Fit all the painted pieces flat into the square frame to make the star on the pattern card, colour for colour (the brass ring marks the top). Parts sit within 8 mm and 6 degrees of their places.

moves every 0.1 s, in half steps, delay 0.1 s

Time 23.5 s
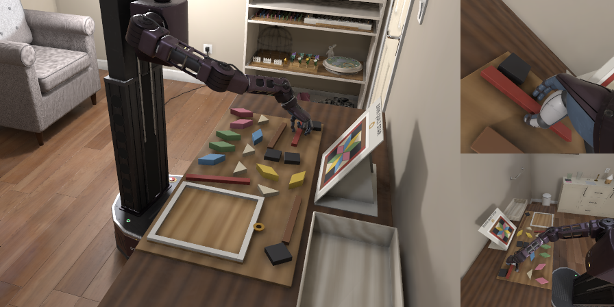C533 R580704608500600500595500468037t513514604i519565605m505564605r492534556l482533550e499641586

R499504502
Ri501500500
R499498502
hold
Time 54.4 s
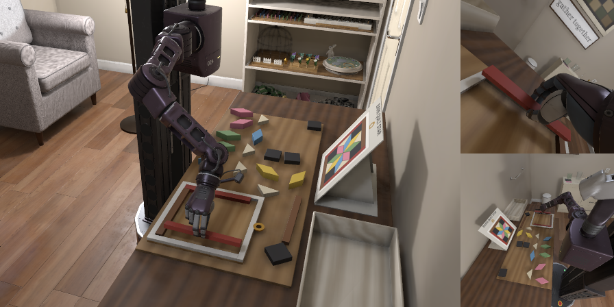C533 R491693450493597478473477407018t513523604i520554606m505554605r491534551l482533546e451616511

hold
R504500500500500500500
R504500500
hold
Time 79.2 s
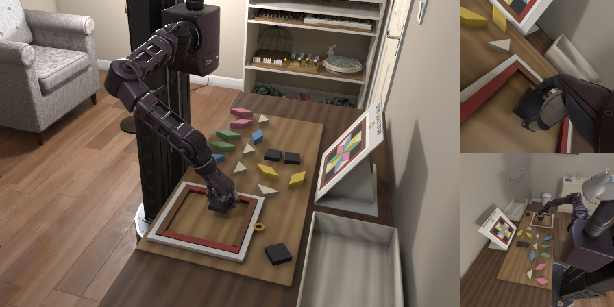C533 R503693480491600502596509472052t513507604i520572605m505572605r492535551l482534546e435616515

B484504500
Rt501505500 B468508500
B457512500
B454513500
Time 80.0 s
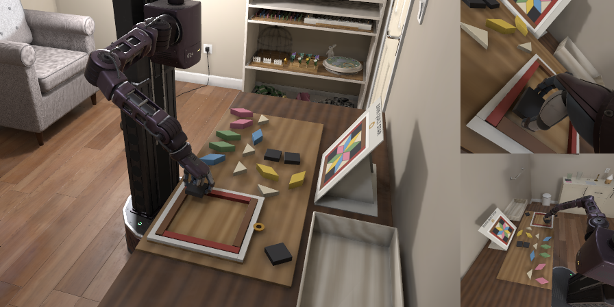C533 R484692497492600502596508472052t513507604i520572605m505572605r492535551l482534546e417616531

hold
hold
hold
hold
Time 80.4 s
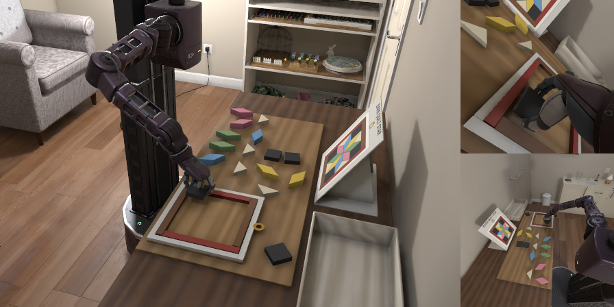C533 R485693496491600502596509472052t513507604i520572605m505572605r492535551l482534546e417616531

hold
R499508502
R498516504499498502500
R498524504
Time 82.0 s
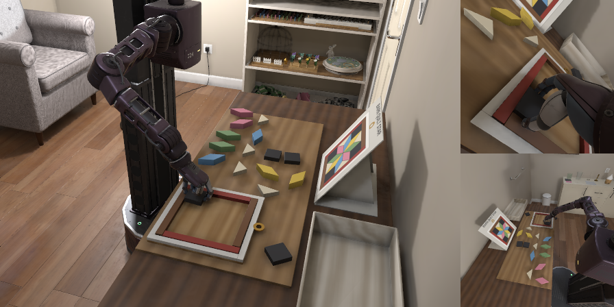C533 R484700497490600502596510473053t513507604i520572605m505572605r492535551l482534546e419617530

Rt501497500m500503500
Ri500502500
hold
R497498503t500498500
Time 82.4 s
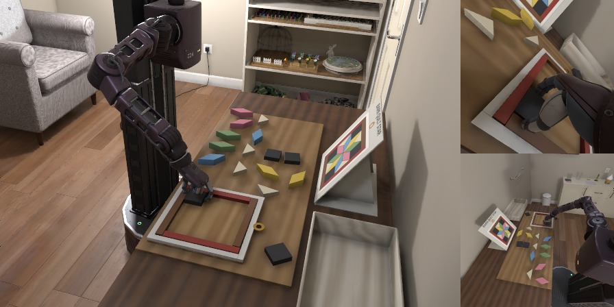C533 R484700498490600502596510473058t513504604i520575605m505575605r492535551l482534546e419617530

R494498504
R493498506t500499500
hold
R501498503
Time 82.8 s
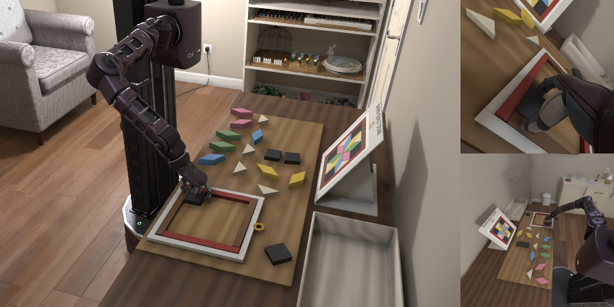C533 R483700498491600502596510473060t513503604i520575605m505575605r492535551l482534546e418617531

R505498502
hold
R504498502r500500501l500500501
Rt500501500r500499502l500499502
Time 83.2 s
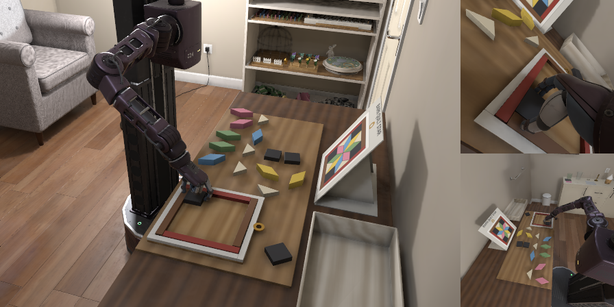C533 R484700498490600502596510473060t513503604i520575605m505575605r492534552l482534547e419617531

Rr500499503
Rt499501500l500499502
R501492503r500500502
R501482503498500499500l500500502
R501472503t500506500i500495500m500495500r500500501
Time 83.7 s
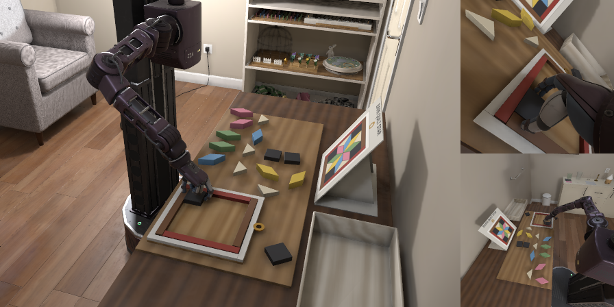C533 R484699498491600502596509473059t513504604i520575605m505575605r492534555l482533549e418617531

R499466502
R510458518i500495500m500495500
R527444543501500498500t500505500i500495500m500495500
R545446571i500498500m500498500l500500499
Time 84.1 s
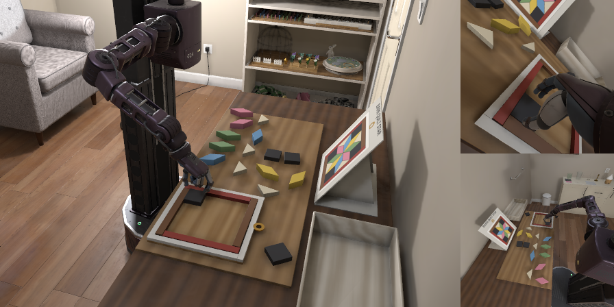C533 R486690501491600501596509473047t513510604i520569605m505569605r492534555l482533550e414615532

R554464588499500497500i500497500m500497500l501500500
R562484596500500496500t500504500i500498500r500500499l500500499
R565496600500500496500t500499500i500499500m500499500r500500501l500500501
R563500599500502496500t500499500
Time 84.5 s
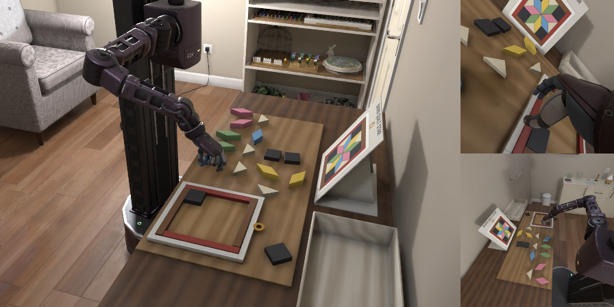C533 R498685520494600500596506473041t513513604i520567605m505567605r492534555l482533550e416615531

R562500601t500499500r500500501
R560500600500500496500
R562500601500500496500e567516482
R563500599500500496500
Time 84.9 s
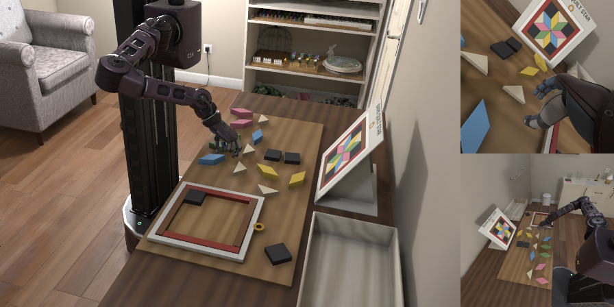C533 R510686540497600500596503472042t513512604i520567605m505567605r492534556l482533551e428619528

R564500597
R561506598499500497500
R559512597500500496500
R553522586e594536510
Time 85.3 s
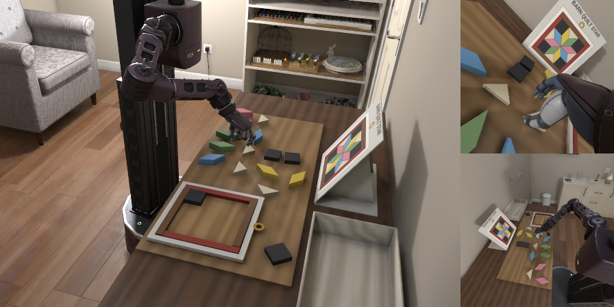C533 R522687559499600500596501472042t513512604i520567605m505567605r492534556l482533551e447625527

R540534567
R525536542
R511530520l500500499
R503520508499500497500
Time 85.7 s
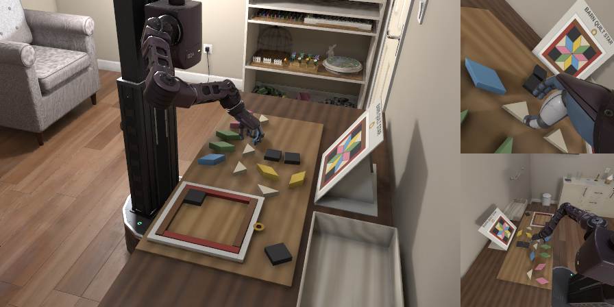C533 R528693569499600500596500472042t513512604i520567605m505567605r492534556l482533551e459631530

hold
R499502502
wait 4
R500500500
hold
hold
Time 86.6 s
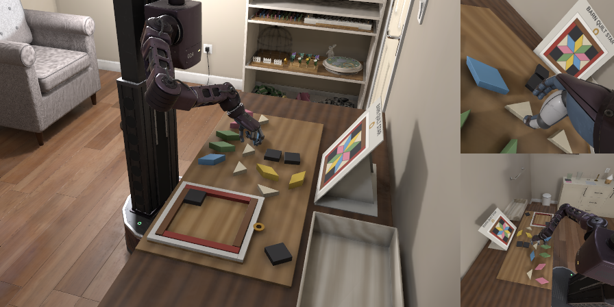C533 R528695569501600499596499472042t513512604i520567605m505567605r492534556l482533550e459632530

hold
R499508502502500501500
R501518503501500503500
R501528503
R501532503
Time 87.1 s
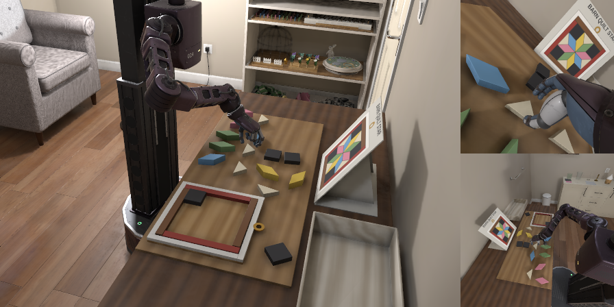C533 R528697569500600500596500472042t513512604i520567605m505567605r492534556l482533550e459633530

R499528502
R499518502t500505500i500495500m500495500
R499510502
R501508503t500505500i500495500m500495500
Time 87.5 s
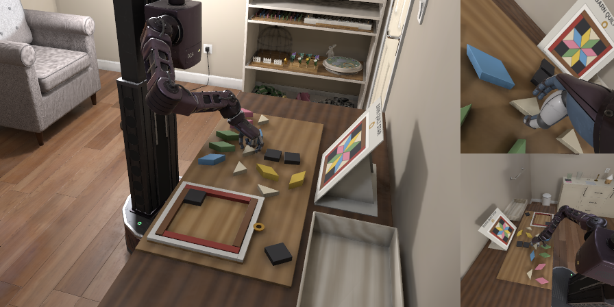C533 R528702569499600500596501472038t513514604i520565605m505565605r492534556l482533550e459636531

Rt500504500i500495500m500495500
Rt500504500i500495500m500495500
R499500502t500499500i500495500m500494500
Rt500503499i499499499m500499499r500500499
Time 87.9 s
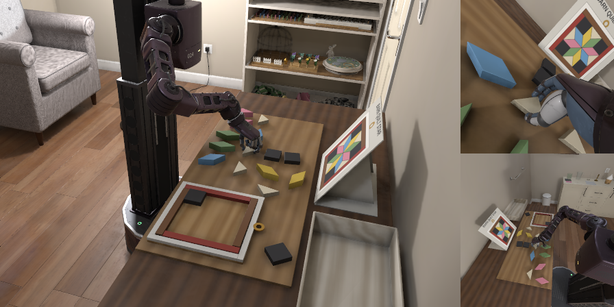C533 R529703569499600500596501472030t513517605i520560606m505560606r492534556l482533550e459637531

Rt500505499m500499499r500500498l501500498
Rt500508499i499498500m500499499r500500497
hold
R501494503r500500498l500500498
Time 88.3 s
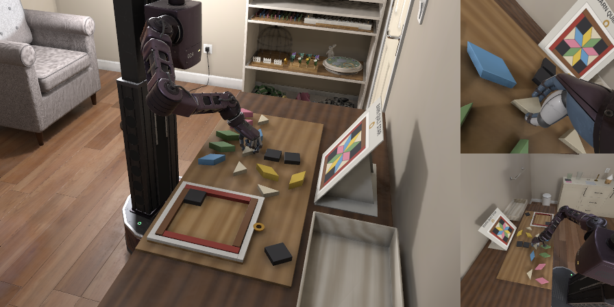C533 R528703569499600500596501472030t513518604i520560605m505560605r492534554l482533548e459637531

R501488503
R499478502
R499470502t501505499i500497499m500497499r500501499l500501499e499480493
R497454492e492468490
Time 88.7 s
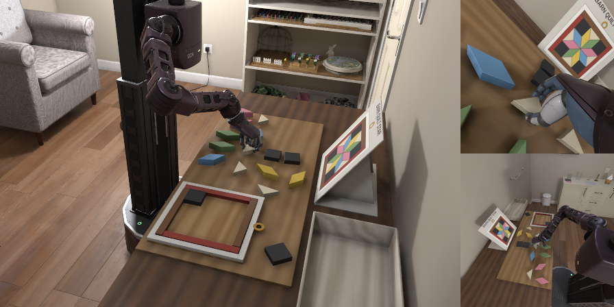C533 R528700569499600500596501472029t512518604i520560606m505560605r492534552l482533547e459634531

R494430475e473454483
R485426447501500503500e450442479
R475446420
R468470402502500505500
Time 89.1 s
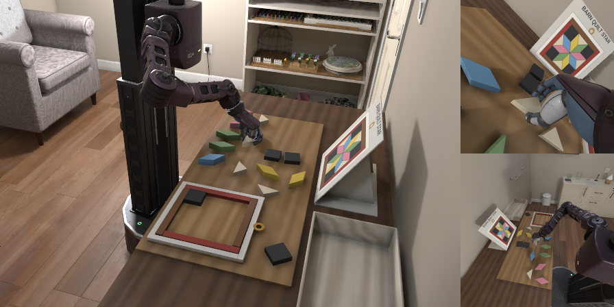C533 R526688561499600500596501472029t513518604i520560605m505560605r492534551l482534546e450624527

R464488396
R462494395502500505500
R457498397
R454498398500502504500
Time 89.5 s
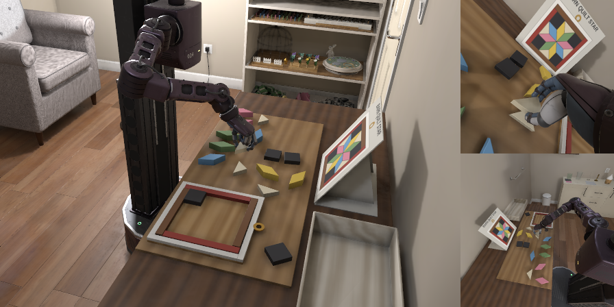C533 R519685540495600502596505473029t513518604i520560605m505560605r492534551l482534546e435619527

R450500398500502504500
R449500400500500504500
R445500403500500504500
R440498405500500504500
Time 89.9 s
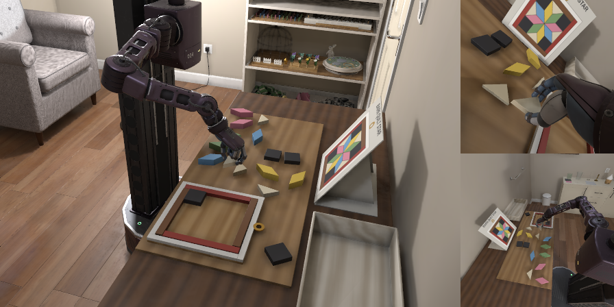C533 R509685519493600503596508472029t513518604i520560605m505560605r492534551l482534546e426617528

R437498407500500504500
R432500408500500504500
R430500413501500507500
R428504417
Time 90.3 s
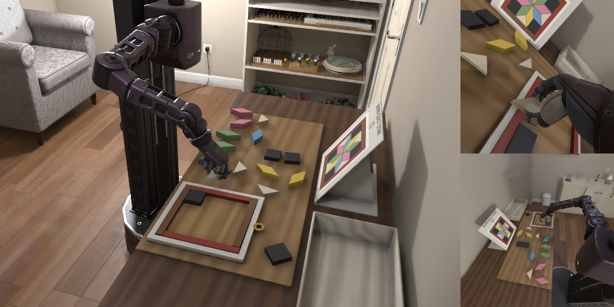C533 R495685499490599504595511472029t513518604i520560605m505560605r492534551l482534546e421616530

R425510420500498504500
R431522434500498504500
R447534452500500504500
R467536472
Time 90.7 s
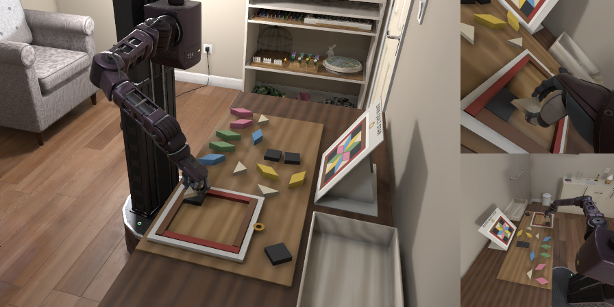C533 R481689484486599505595514473029t513518604i520560605m505559605r492534551l482534546e421617530

R483530488
R496520498
hold
R501500503
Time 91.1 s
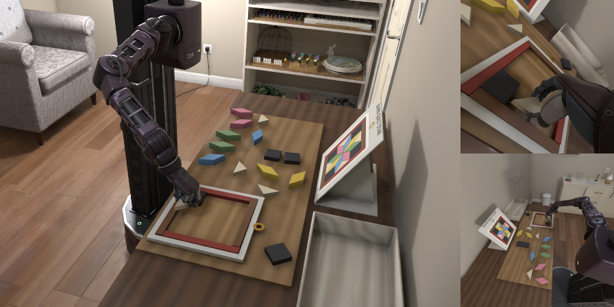C533 R478694481486599505595515472029t513518604i520560605m505559605r492534551l482534546e423618529

hold
hold
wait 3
R503498503t499505500
hold
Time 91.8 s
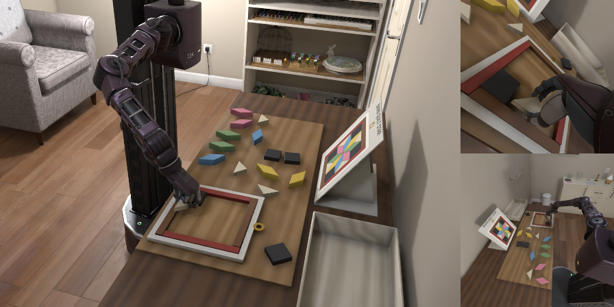C533 R478694481486599505595515472029t513518604i520560605m505559605r492534551l482534546e423618529

hold
hold
hold
R499502502502500501500
R499508502504502500500
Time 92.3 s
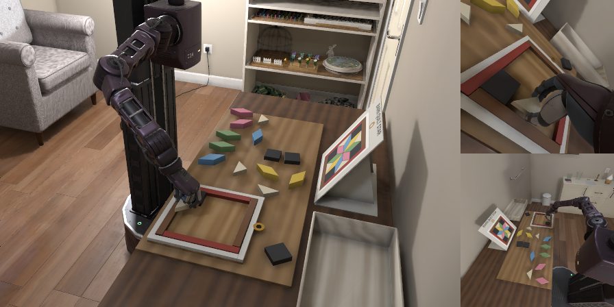C533 R478694481486599505595515472029t512517605i520559605m505559605r492534551l482534546e423619529

R499516502
R500522500t501505499
R501520503
R501514503
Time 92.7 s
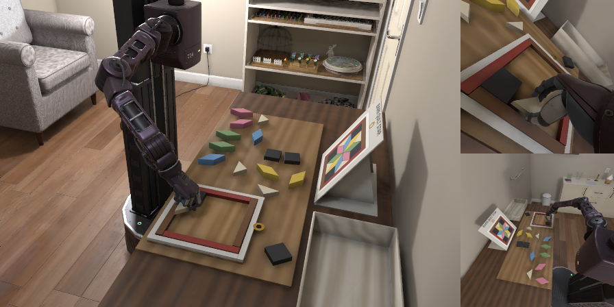C533 R478698481486599507595516472029t512517605i520559605m505559605r492534551l482534546e425620529

R501508503
R501506503
R498504504
Rt501504499m500498500
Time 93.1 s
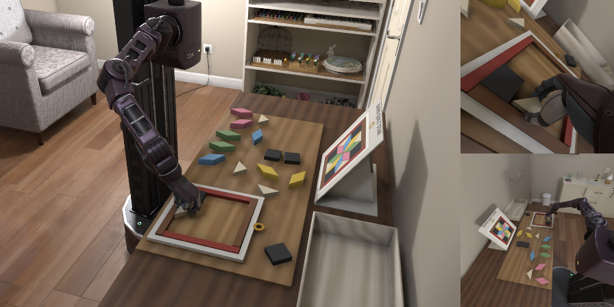C533 R478700481486599507595516472029t512517605i520559605m505559605r492534551l482534546e426621529

R497500503t500501500i500499500m500499500
Rt500499500i500501500m500501500
Rt500497500i500503500m500503500
Rt500496500i500504500m500504500
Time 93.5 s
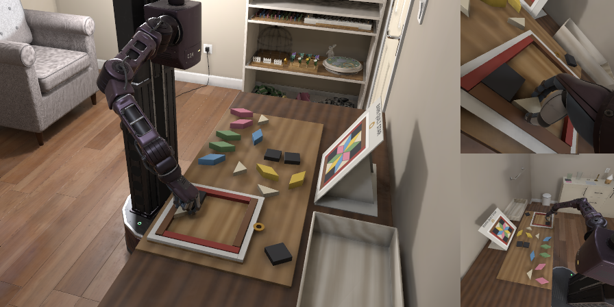C533 R477700481486599507595516472031t512517605i520560606m505560606r492534551l482534546e426621529

hold
R501498503
Rt500498500
hold
R496498505t500501500r500500502l500500501
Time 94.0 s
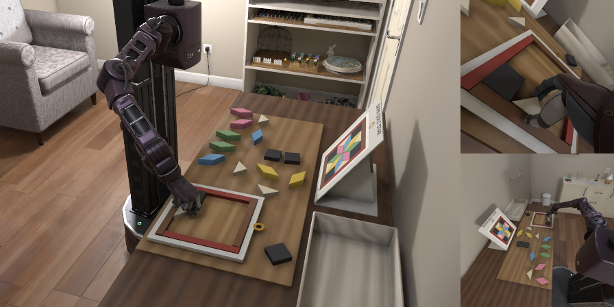C533 R477700481486599507595516472038t512513605i520564606m505564606r492534551l482534546e426621529

R491498505r500499502
R491498505r500499502l500500501
R494498504t500501500r500500502l500500501
R501498503l500500501
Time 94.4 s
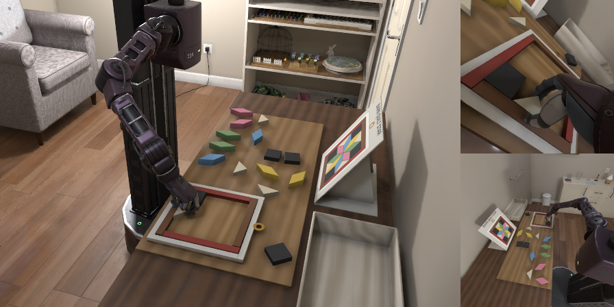C533 R476700482486599507595515472038t512514605i521564606m505564606r492534554l482534547e424621529

R506498501i499500500l500499503
hold
hold
hold
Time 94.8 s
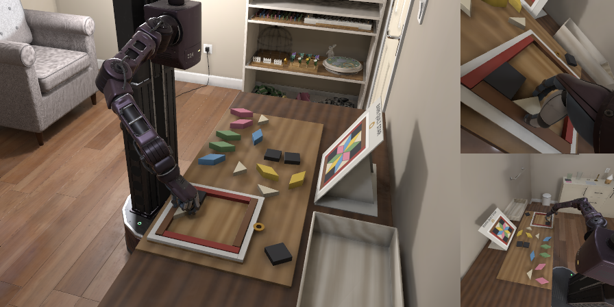C533 R476700481486599507595516472037t513514605i520564606m505564606r492534555l482533550e425621529

R503486503r500500501
R503474503499500502500t500495500i500505500m500506500
R504466502t500487500i500513500m500514500
R506464505501502503500
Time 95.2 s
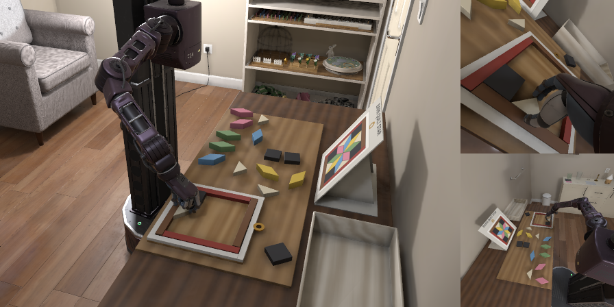C533 R477697482485599506594516471042t512512605i520567606m505567606r492534556l482533550e423619529

R527450523504512506500
R551438543504522511500
R572446559504530511500
R583468569504536511500
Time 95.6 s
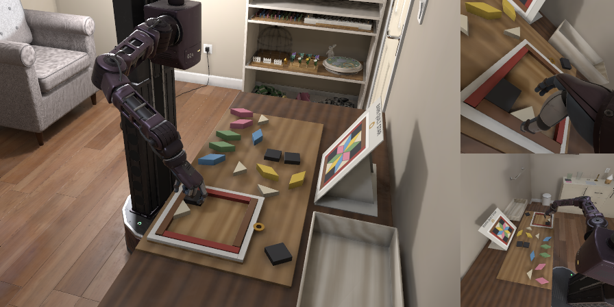C533 R483687487481598510590521463063t512501605i520577606m505578606r492534556l482533550e422616529

R588486573504538511500
R588494573503538508500
R589498575504540506500
R589498575503540503500e569506489
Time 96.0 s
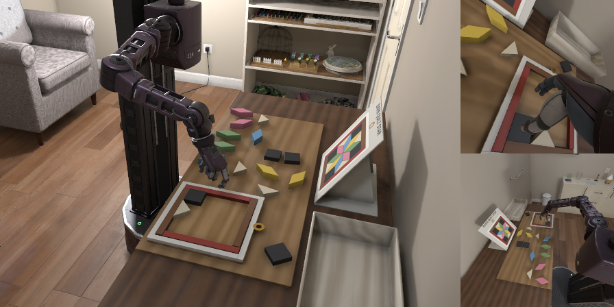C533 R501684502478596518576528441064t512501605i520577606m505578606r492534556l482533550e432618527

R587498575502540501500e574504492
R585498574500540500500e577502495
R584500576498538499500
R586498576496538498500
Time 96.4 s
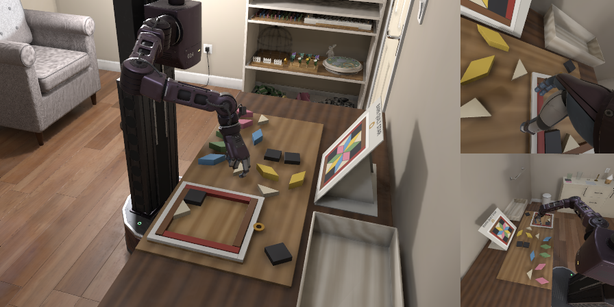C533 R518684517483596524556529423064t512501605i520577606m505578606r492534556l482533550e448619526

R586500576495538498500e598498512
R586502576493540497500e612482520
R586500576488540497500e622468531
R585500578486538496500e627468545
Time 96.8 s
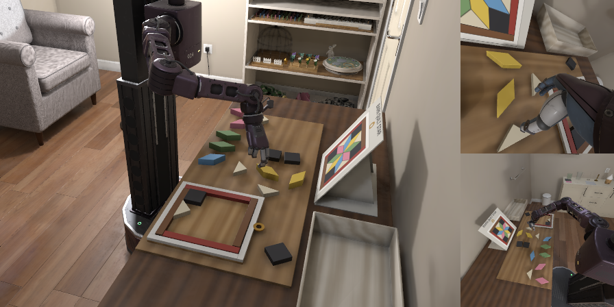C533 R534684531490597524537526411064t512501605i520577606m505578606r492534556l482533550e464618529

R585500578484538497500e628466561
R583504577482538496500
R585512578479538497500
R579526573480536500500
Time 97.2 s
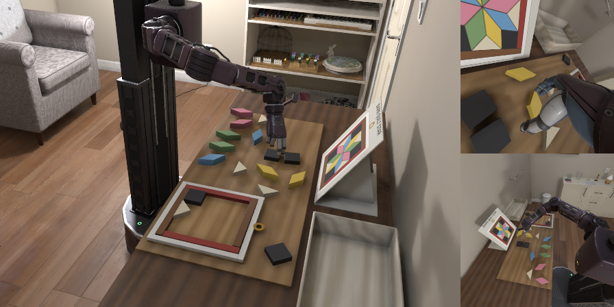C533 R551685546498599515512515402064t512501605i520577606m505578606r492534556l482533550e490612541

R567530561480530500500e607490621
R547538548485522500500e579506606
R525532527489512500500e541520565
R508526510
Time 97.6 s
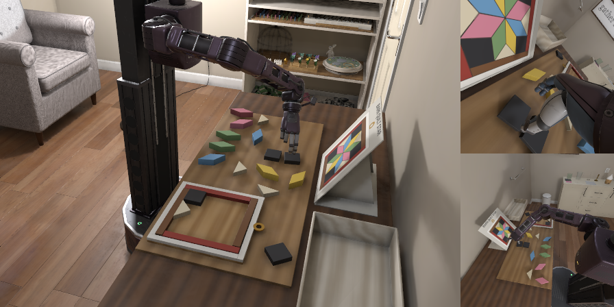C533 R566692559499600501489501401064t512501605i520577606m505578606r492534556l482533550e512614566

R501514503
hold
hold
hold
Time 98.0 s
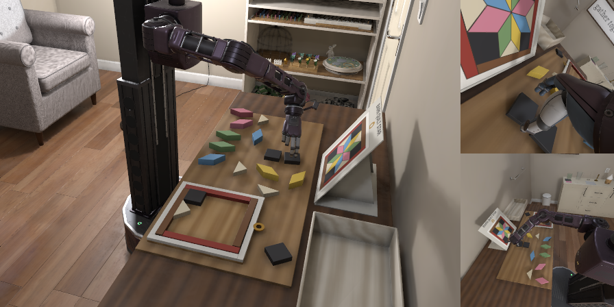C533 R566695559499600500489500401064t512501605i520577606m505578606r492534556l482533550e513616567

hold
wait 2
R497498501
hold
hold
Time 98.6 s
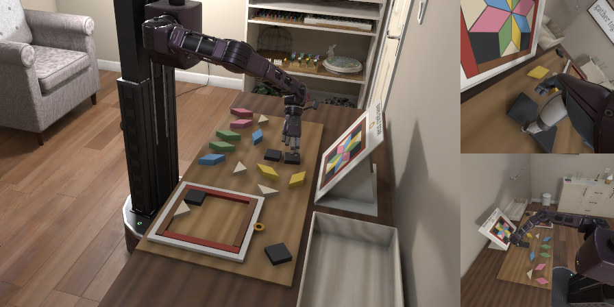C533 R566695559499600500489500401064t512501605i520577606m505578606r492534556l482533550e513616567

hold
R498508499498500499500
R498518499
R497528501
R499530502
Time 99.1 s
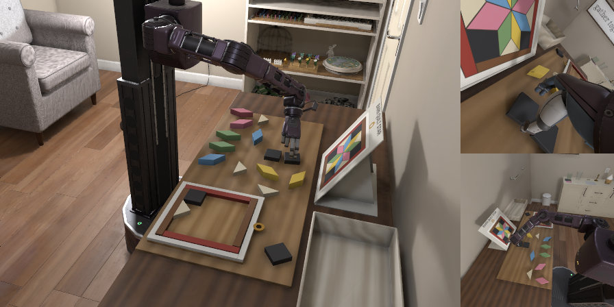C533 R566697558500600500489500401064t512501605i520577606m505578606r492534556l482533550e513619567

R499526502
R499516502t500504500i500496500m500495500
R499512502
R499508502t500504500
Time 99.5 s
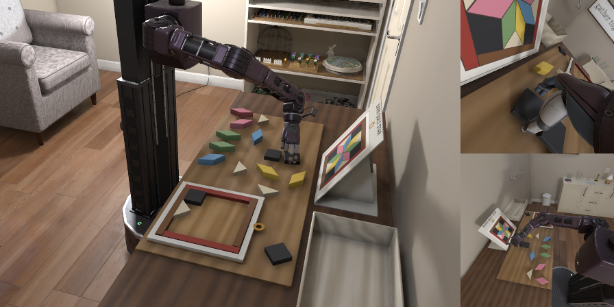C533 R566702558500600500489500401060t513503605i520575606m505576606r492534556l482533550e513622568

Rt500504500i500496500m500495500
Rt500504500i500496500m500495500
Rt500504500i500496500m500495500
Rt500499500i501500500m501500500
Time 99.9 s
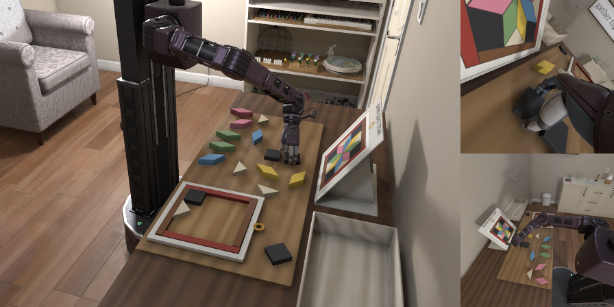C533 R566703558500600500489500401052t513506605i520571606m505571606r492534556l482533550e513623569

Rt500504500i500499500m500498499r500500499
Rt500505500r500500497l501500498
hold
R499494502i500498500
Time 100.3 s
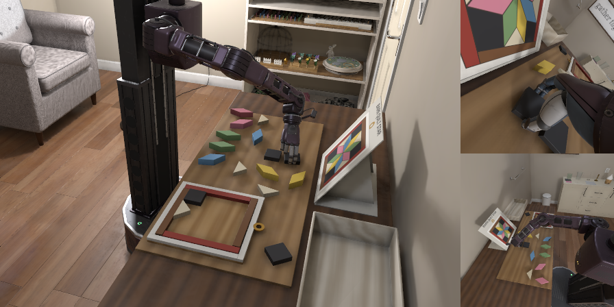C533 R566703558500600500489500401052t513506605i520571606m505571605r492534553l482533549e513623569

R499488502m500497500r499500498l500500498
R499478502
R499470502
R494454495
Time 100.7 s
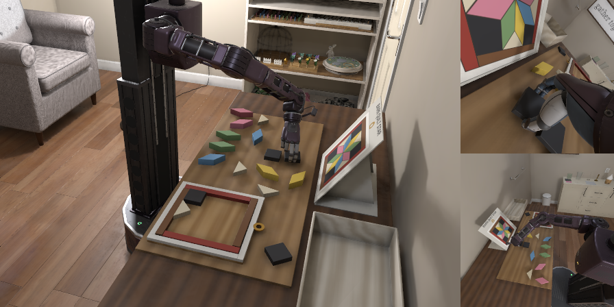C533 R566700558500600500489500401052t513506605i520571606m505571605r491534552l482533547e513620567

R486428483501502498500e486438467
R469424462503504499500
R451444438e459432444
R440470420504506502500e453448444
